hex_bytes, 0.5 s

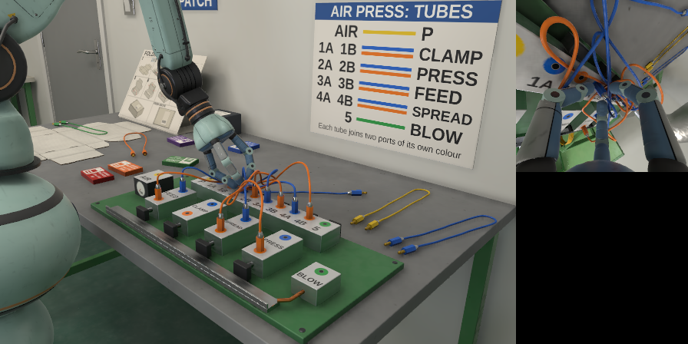R -39 341 908, 52 79 -32, 70 -61 -38, 27, tips 0 -22 147, 19 10 147, -18 10 147. Base. Camera 406, 0 34 94, 100 0 0

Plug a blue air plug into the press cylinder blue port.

7FC82A694800800800CE58008008007BB7ED7E88357E67E6800800800
